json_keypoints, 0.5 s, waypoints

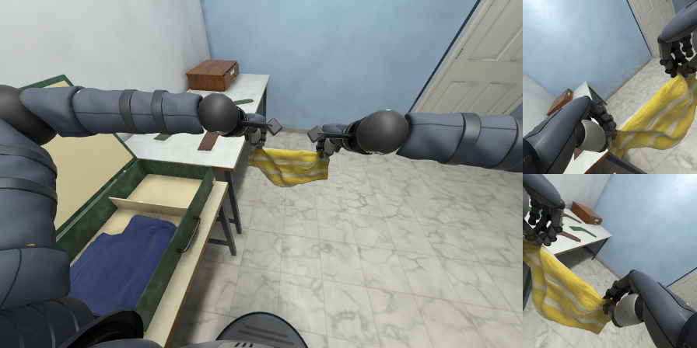R 560 -92 293, 24 8 -97, 95 17 25, 0, tips 16 43 122, 22 57 126, 4 55 125, -12 51 122, -27 53 109. L 561 95 301, 24 -8 -97, -95 19 -25, 0, tips 16 -44 122, 20 -58 126, 4 -56 124, -12 -52 122, -28 -54 109. Base. Head 10 45. Camera 130 14 615, 70 12 -71, 17 -99 0
{"right": {"points": [531.4, -101.8, 409.7, 550.1, -94.0, 291.0, 569.2, -90.5, 295.9], "thumb": [15.6, 43.2, 122.1], "index": [21.6, 57.2, 125.7], "middle": [3.9, 55.5, 124.7], "ring": [-12.2, 51.3, 121.8], "little": [-27.4, 52.7, 109.1]}, "left": {"points": [532.2, 105.0, 417.4, 551.0, 97.2, 298.7, 570.1, 93.4, 303.6], "thumb": [16.2, -44.5, 122.0], "index": [20.4, -58.3, 125.5], "middle": [4.3, -56.1, 124.3], "ring": [-12.1, -51.9, 121.5], "little": [-27.7, -54.3, 109.1]}, "base": [0.0, 0.0, 0.000], "head": [0.173, 0.786]}

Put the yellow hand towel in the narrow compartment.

{"right": {"points": [531.9, -101.7, 409.4, 550.4, -93.9, 290.7, 569.5, -90.4, 295.6], "thumb": [17.6, 57.6, 116.4], "index": [20.5, 45.3, 121.5], "middle": [4.3, 50.9, 122.6], "ring": [-12.2, 51.2, 121.8], "little": [-27.4, 52.6, 109.1]}, "left": {"points": [532.8, 105.1, 417.1, 551.6, 97.3, 298.4, 570.6, 93.6, 303.3], "thumb": [17.4, -58.2, 116.0], "index": [19.9, -45.2, 120.5], "middle": [4.7, -53.0, 122.4], "ring": [-12.1, -51.8, 121.6]}, "base": [-132.7, 0.0, 0.000]}
